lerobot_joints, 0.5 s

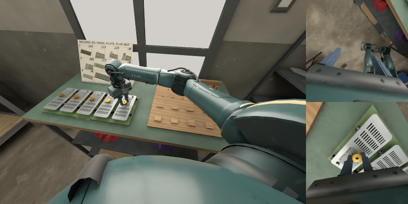R joints 75 13 -75 67 -108 95 -151, 548 -60 57, -1 -1 -100, -37 93 0, 27. L joints 138 83 -120 130 -74 100 44, 309 331 209, 0 0 -100, -5 -100 0, 94. Torso joints 372. Base. Head -25 46. Camera 102 -34 481, 63 -30 -72, -43 -90 0
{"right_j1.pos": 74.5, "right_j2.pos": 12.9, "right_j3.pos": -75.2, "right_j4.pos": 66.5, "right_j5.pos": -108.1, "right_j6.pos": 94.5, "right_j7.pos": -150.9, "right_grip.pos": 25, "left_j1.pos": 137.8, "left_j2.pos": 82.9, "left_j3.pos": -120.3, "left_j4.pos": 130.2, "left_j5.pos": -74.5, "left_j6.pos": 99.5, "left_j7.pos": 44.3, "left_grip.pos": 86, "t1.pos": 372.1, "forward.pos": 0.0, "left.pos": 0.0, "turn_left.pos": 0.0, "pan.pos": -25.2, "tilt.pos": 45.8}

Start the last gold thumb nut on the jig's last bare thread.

{"right_j1.pos": 73.3, "right_j2.pos": 12.7, "right_j3.pos": -73.4, "right_j4.pos": 66.4, "right_j5.pos": -109.7, "right_j6.pos": 95.1, "right_j7.pos": -121.4, "right_grip.pos": 13, "left_j1.pos": 137.8, "left_j2.pos": 82.8, "left_j3.pos": -120.3, "left_j4.pos": 130.2, "left_j5.pos": -74.5, "left_j6.pos": 99.5, "left_j7.pos": 44.3, "left_grip.pos": 86, "t1.pos": 372.1, "forward.pos": 0.1, "left.pos": 0.1, "turn_left.pos": 0.0, "pan.pos": -25.2, "tilt.pos": 45.8}
